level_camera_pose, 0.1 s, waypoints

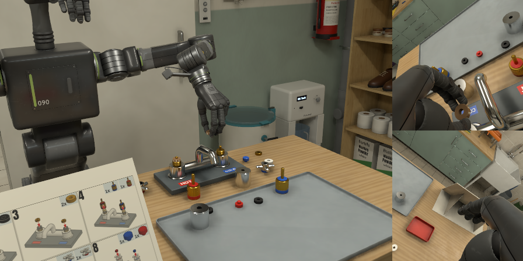R -283 62 1002, 0 100 -1, 47 0 -89, 96, tips 15 -12 123, 21 106 124, 4 106 125, -13 107 122, -28 104 102. L 29 408 1113, 0 100 0, -59 0 80, 17, tips 15 -29 124, 24 -61 126, 7 -60 125, -10 -43 56, -22 -42 51. Camera 1402, -1 34 94, 100 4 0
R429515500500600499547500411096t500500500i500500500m500500500r500500500l500500500 L507602528500600500441500580017t500500500i500500500m500500500r500500500l500500500

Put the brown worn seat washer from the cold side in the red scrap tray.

R429515500500600500546500411096 L503603522499600500446500584002t501490497i499506498m499504498
